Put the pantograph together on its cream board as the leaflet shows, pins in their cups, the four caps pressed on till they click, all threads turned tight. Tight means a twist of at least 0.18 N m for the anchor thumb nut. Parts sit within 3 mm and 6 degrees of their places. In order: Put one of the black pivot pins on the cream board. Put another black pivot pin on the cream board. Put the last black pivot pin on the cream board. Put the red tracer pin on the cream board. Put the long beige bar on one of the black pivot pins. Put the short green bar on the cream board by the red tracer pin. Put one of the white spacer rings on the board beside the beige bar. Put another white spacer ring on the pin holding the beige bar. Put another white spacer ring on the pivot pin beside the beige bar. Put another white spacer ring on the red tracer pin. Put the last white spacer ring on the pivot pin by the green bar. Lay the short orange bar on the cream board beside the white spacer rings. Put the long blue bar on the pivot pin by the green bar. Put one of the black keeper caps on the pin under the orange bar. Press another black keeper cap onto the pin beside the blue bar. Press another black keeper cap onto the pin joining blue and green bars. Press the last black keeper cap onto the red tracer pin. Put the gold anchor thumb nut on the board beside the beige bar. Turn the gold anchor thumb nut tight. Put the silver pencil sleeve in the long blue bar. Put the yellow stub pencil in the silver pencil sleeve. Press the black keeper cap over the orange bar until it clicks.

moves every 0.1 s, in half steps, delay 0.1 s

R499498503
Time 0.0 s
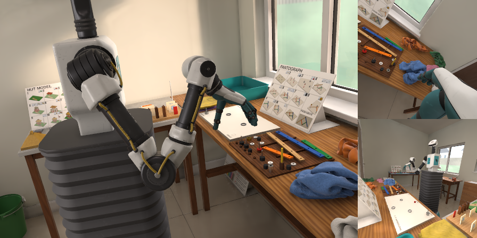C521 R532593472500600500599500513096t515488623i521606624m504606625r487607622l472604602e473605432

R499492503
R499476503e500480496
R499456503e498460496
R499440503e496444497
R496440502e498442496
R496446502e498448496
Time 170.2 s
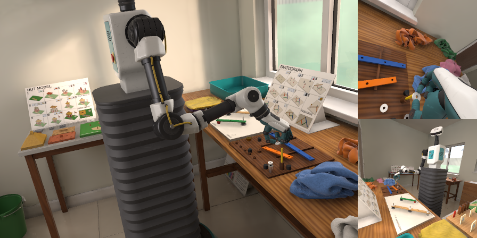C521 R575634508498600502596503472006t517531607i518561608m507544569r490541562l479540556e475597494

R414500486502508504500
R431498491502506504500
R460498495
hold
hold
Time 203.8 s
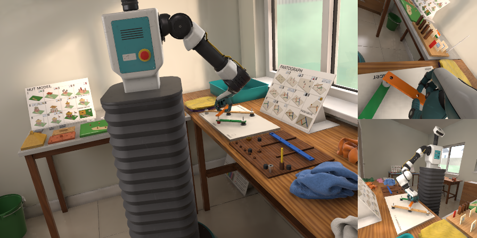C521 R544648657499600501415498552006t518532606i519561608m506545562r490543556l478542551e551580572

hold
hold
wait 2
R499496498
hold
hold
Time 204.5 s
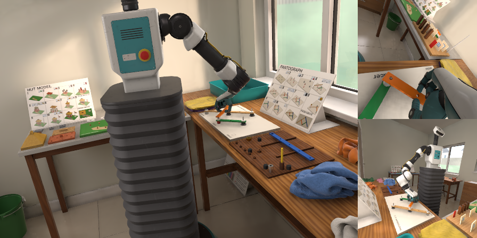C521 R545648657499600501415498552006t518532606i519561608m506545562r490543556l478542551e550580572

hold
R496498500500498500500
R496498500500496500500
R496498500500498500500
R500496500499502498500
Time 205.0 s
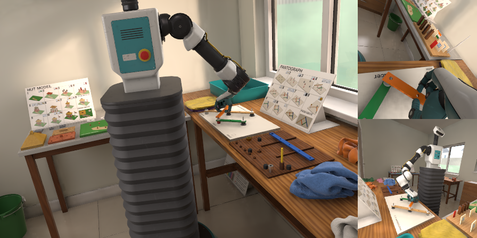C521 R544648657499600501414498551006t518532606i519561608m506545562r490543556l478542551e550580572

hold
R498496501500500500500
hold
hold
hold
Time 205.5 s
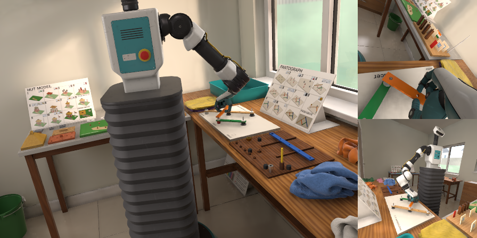C521 R544648657499600501414498551006t518532606i519561608m506545562r490543556l478542551e550580572

R497492499
R497488499
R499484498
R499484498
R499488498
hold
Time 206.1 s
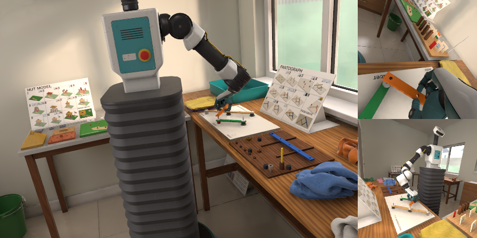C521 R544646657499600501414498551006t518532606i519561608m506545562r490543556l478542551e552579571

hold
hold
R499502503498500501500
R498506505495500503500
R498510505
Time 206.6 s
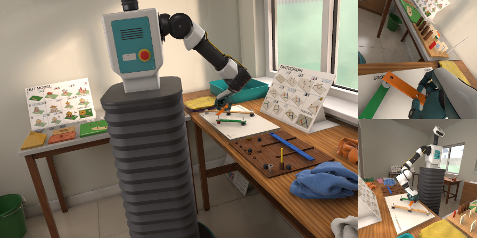C521 R544646657498600500414498551006t518532606i519561608m506545562r490543556l478542551e551580573

R497512504
hold
R497502499
hold
hold
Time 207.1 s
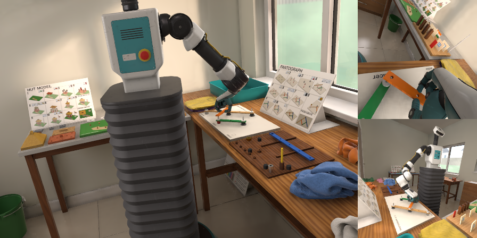C521 R544649658497600499414498551006t518532606i519561608m506545562r490543556l478542551e549581574

hold
R500496500499498498500
R502498499
R500498500
R497498499500502500500
hold
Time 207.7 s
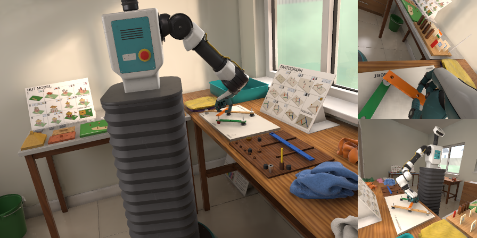C521 R545649658498600498414499551006t518532606i519561608m506545562r490543556l478542551e549581574

hold
hold
R497492499
R497486499
R498484501
R500484500500498500500
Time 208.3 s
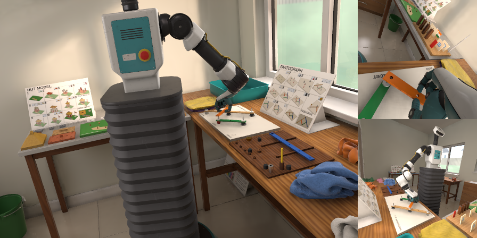C521 R544648658498600498414499551006t518532606i519561608m506545562r490543556l478542551e550580574

R499488498
hold
hold
hold
R496500502504502498500
R496504502505502497500
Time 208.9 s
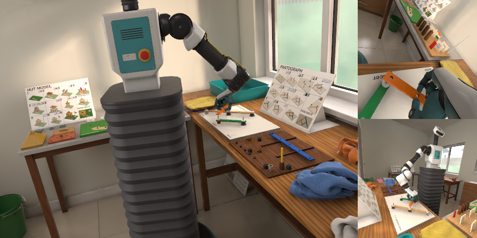C521 R545646658498600498414499551006t518532606i519561608m506545562r490543556l478542551e551580574

R496510500
R497512499501502497500
hold
hold
hold
